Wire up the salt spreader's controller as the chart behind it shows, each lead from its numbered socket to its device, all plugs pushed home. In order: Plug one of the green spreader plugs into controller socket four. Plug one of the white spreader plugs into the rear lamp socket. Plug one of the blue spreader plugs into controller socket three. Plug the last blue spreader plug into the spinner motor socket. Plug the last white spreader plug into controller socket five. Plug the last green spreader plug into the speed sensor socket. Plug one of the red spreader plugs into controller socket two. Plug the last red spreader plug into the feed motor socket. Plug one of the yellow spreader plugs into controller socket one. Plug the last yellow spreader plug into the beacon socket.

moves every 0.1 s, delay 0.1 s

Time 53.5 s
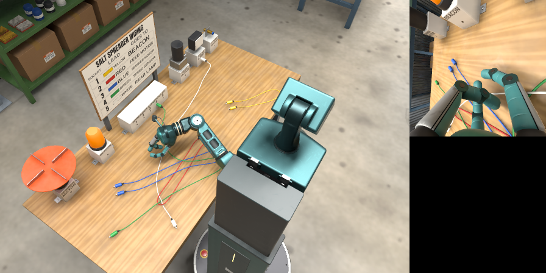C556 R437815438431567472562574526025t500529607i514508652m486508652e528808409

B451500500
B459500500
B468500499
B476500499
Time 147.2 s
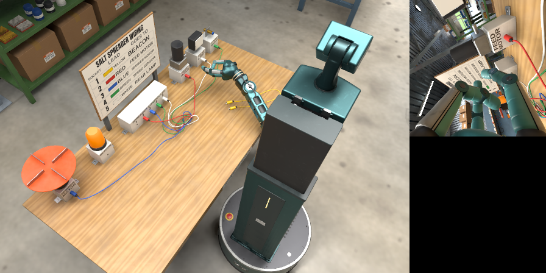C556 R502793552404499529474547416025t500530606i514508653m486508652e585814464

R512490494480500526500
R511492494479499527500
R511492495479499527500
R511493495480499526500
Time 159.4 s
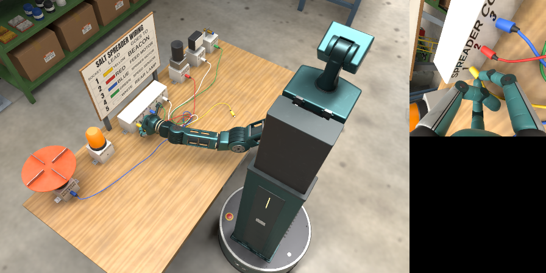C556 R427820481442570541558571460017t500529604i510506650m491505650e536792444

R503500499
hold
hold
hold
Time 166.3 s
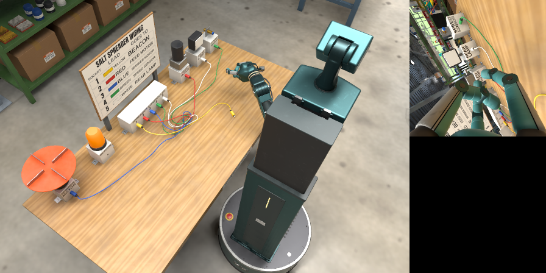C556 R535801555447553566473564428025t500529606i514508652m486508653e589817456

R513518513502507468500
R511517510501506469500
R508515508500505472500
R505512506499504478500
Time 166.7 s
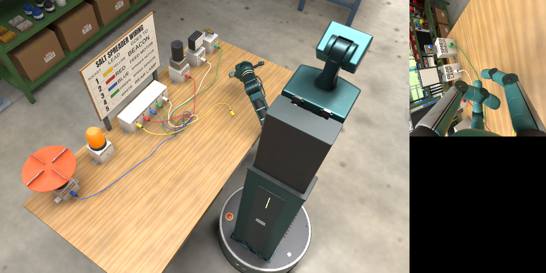C556 R541809560482569570498571430024t500529607i514508652m486508653e584815460

R504509505498503484500
R502505503499502492500
hold
R500500499500500500500
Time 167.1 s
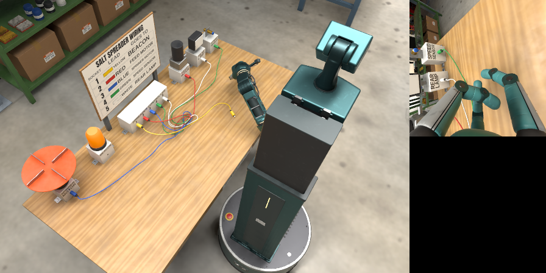C556 R542812561494572569506570429025t500529606i514508652m486508653e581814462

hold
B499500500
B493500500
B481500500
B467500499
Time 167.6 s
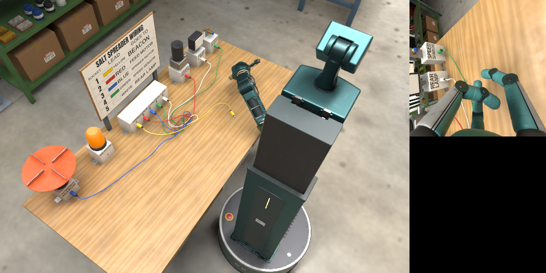C556 R542812561494572569507570428024t500529607i514508652m486508653e581814461

B456500499
B446500499
B440500499
B438500498
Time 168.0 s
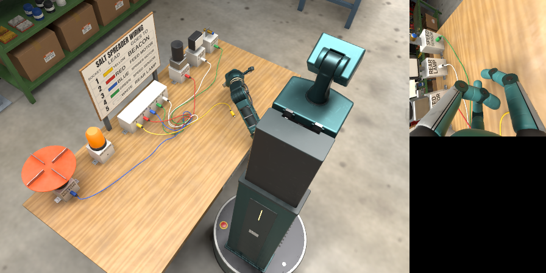C556 R532812546494572569506570428025t500529606i514508652m486508653e571814446

B438500498
B441500498
B449500499
B459500499
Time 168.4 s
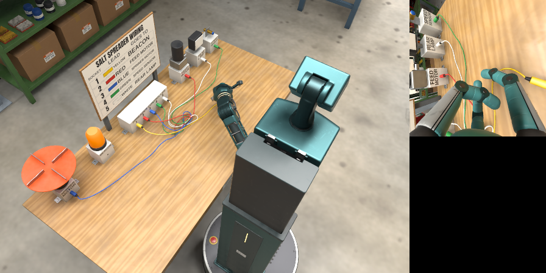C556 R518812524495572570506570429025t500529606i514508652m486508653e556814424

B471500499
B484500500
hold
hold
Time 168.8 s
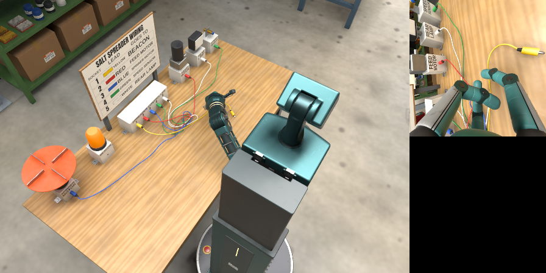C556 R510812512495572570506570429025t500529607i514508652m486508653e549814413

hold
hold
hold
R498502508
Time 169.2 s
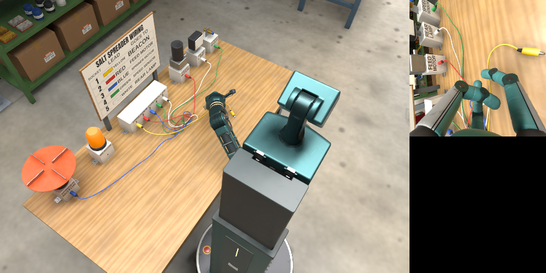C556 R511812513495572569506570428025t500529606i514508652m486508653e549814413

R497506519
R496510526
R495513527
R495517524
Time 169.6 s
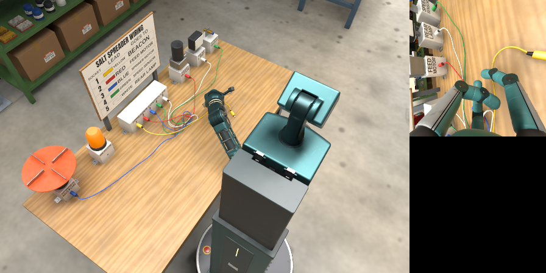C556 R509815521495572569506569428024t500529607i514508652m486508653e547812419

R496520520500499500500
R498521513
R499518506
R499515501
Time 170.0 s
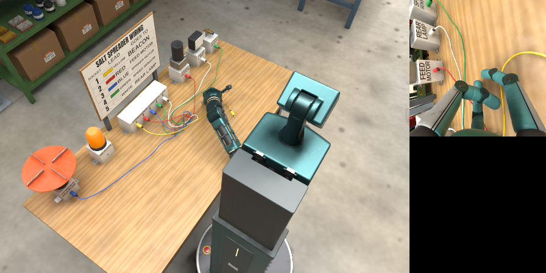C556 R508824529494572569507569428025t500529606i514508652m486508653e546811422

R500511499
R501506494
R502502488
R502502479
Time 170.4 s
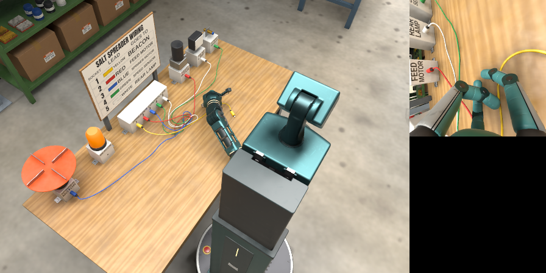C556 R508827527494572569507570429023t500529607i513508652m487507652e547812419

R503502472i502501501m498501501
R504501466i502501502m497502502
R504501462i503502502m495503502
R504502461t500500499i504502502m495503502
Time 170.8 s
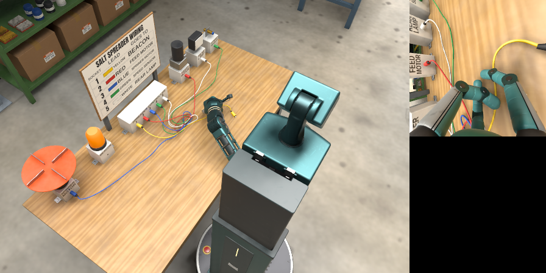C556 R509827517494572570507570429023t500529607i513508652m487508652e550815412

R504503461
R504503462
R504503461
R504503461
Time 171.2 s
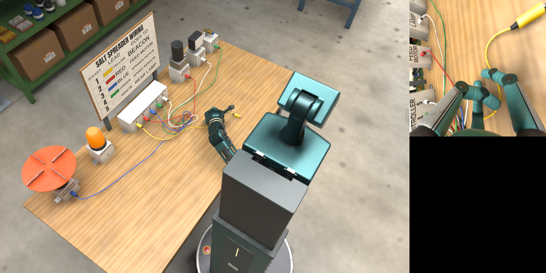C556 R510827499494571570507570429025t500529606i514508653m485508653e558819398

R505503461
R505503461
R504503461
R504503461
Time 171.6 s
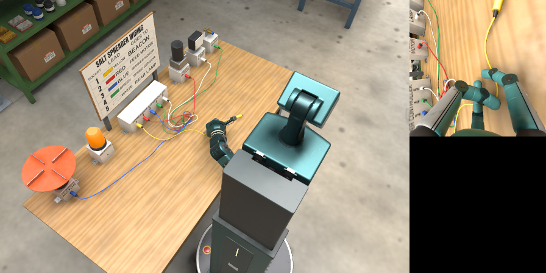C556 R512827482494571570507570429025t500529606i514508653m485508653e566820389

R504503461
R504503461
R504503462t500500501i499500499m501499499
R504503468m502499499
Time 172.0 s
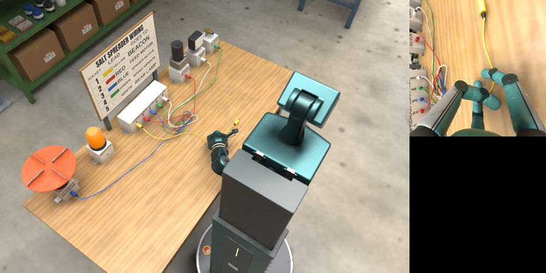C556 R513827468494571570507570429025t500529606i514508653m485508653e573820386

R503502476i499499498m502499499
R502498489i500500499
R500492500i502501501m499501501
R499484504
